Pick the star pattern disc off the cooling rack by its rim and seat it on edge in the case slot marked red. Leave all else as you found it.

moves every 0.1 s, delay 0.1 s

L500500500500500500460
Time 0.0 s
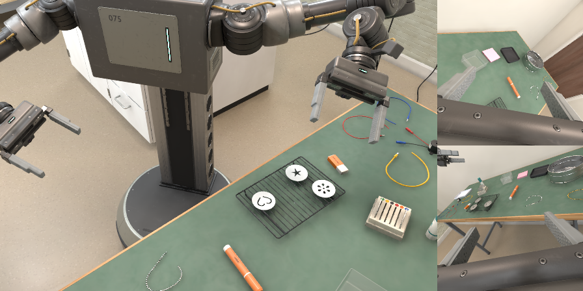C544 R417651398587530462455520413110e318656465 L557625385471545416407467515110e609610494

L498504504503498504460
L496510511508495511460
L493518519513491518471
L491524524517488524500
L489527526520486527500
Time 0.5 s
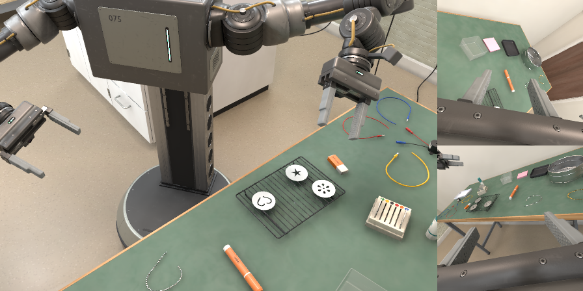C544 R417651398587530462455520413110e318656465 L555631391470551420415447499061e608609498

L490529527523484529500
L490530525524482528500
L491530524524481526500
L492528521522482523500
L494524517519484519500
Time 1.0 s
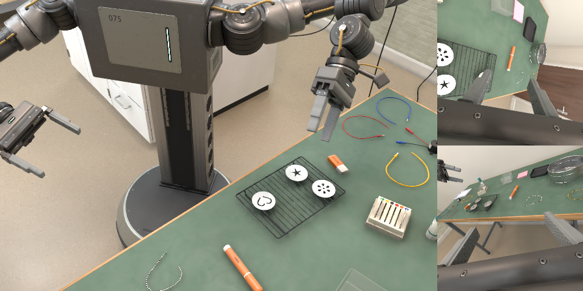C544 R417651398587530462455520413110e318656465 L550645403465565433453426453061e606606503

L495520513516486516500e492473506
L496519511515486515500e479441506
L496519511516486514500e468418499
L495518511515486513500e462417484
L496518509515486513500e460425470
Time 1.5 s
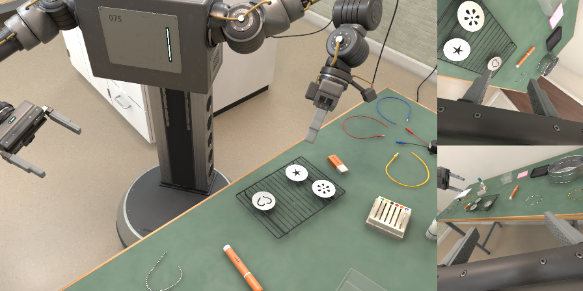C544 R417651398587530462455520413110e318656465 L548654409463573442482433428061e600587504

L498522510518482514500e466443461
L498527511522478516500e485474465
L497530511524475517500e501498471
L497531511525474517500
L498530509525474515500
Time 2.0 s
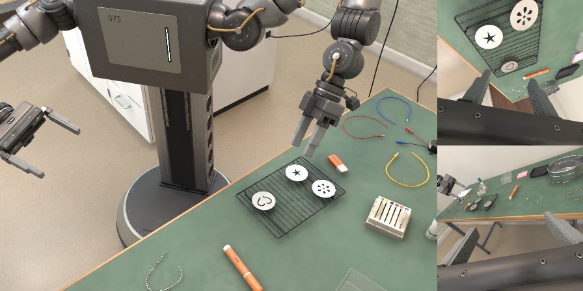C544 R417651398587531462455520413110e318656465 L546668414461582458530468410061e589566486

L498529507524475512500
L498526505519479509500
L499522503514484506500
L500513501507491503500
L501506501503497501500
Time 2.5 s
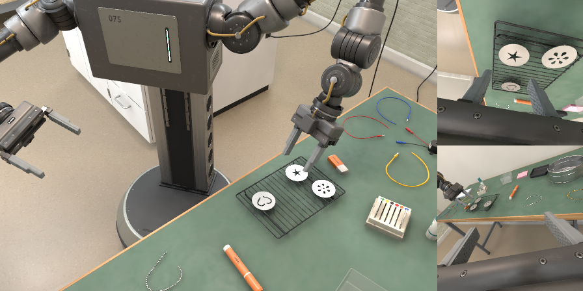C544 R417651398587531462455520413110e318656465 L546679416460587469559499419061e591570475

hold
hold
hold
L501507500
L503515500500501500500
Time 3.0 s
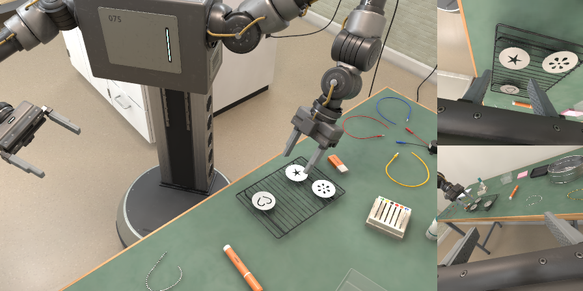C544 R417651398587530462455520413110e318656465 L546680416460587470560500420061e591570474

L503519500
L502516500
L501511500
L500507500
L501504498
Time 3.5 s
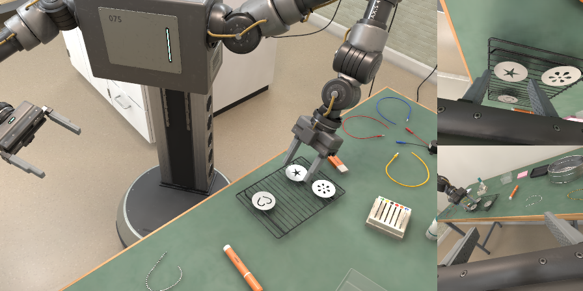C544 R417651398587531462455520413110e318656465 L547687416460587470559500419061e595576471

L502503497
L503502497
L501502499
hold
hold
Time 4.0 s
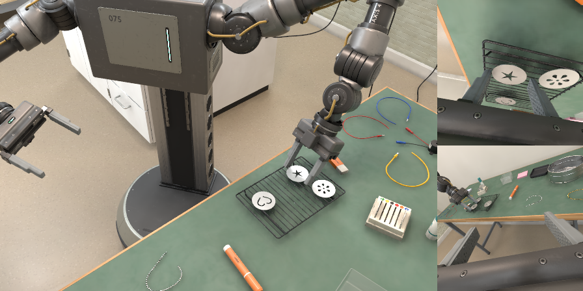C544 R417651398587531462455520413110e318656465 L548688415460587470559500420061e596578470

hold
L500500500500500500497
L500500500500500500497
L500500500500500500497
L500500500500500500497
hold
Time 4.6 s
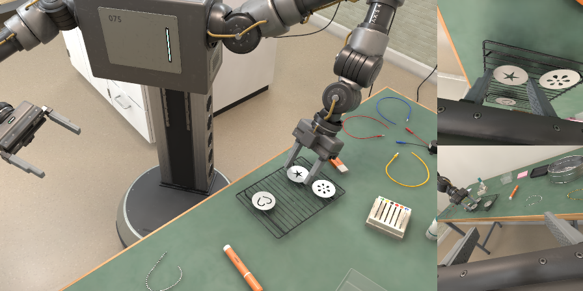C544 R417651398587530462455520413110e318656465 L548688415460587470559500420055e596578469

L500500500500500500497
hold
L500500500500500500497
hold
L500500500500500500497
L500500500500500500497
L500500500500500500497
L500500500500500500497
L500500500500500500497
L500500500500500500497
L500500500500500500497
L501493500499501499497
L503482499498502497497
L506472496495504491497
